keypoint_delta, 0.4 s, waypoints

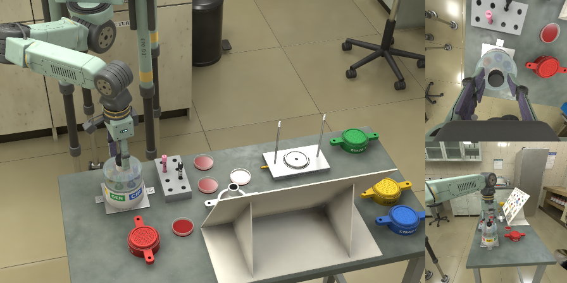R -203 1171 1229, 1 100 1, 42 0 -91, 46. Camera 1317, 2 67 74, 100 -2 0

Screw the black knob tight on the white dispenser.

R499466505489500521510500478
